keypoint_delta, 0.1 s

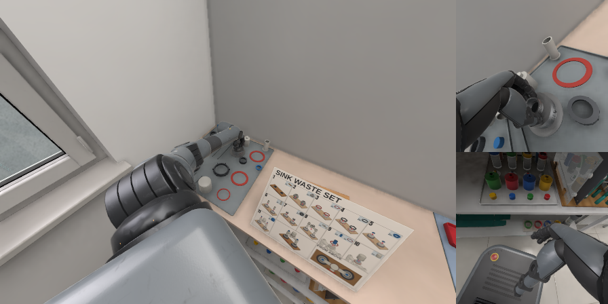R 152 983 -52, -52 85 9, 78 43 46, 96, tips 17 -13 122, 29 106 123, 6 107 125, -18 107 121. L 68 693 725, 0 100 0, -66 0 -75, 34, tips 17 -20 124, 26 -70 125, 6 -71 125, -13 -40 67. Base. Head 54 46. Camera 1570, 0 72 70, 100 0 0

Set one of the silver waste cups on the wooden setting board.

R500500500t500500500i500500500m500500500r500500500 L500501500510499512489499488t502476492i500509496m500509495r500500498 E499500
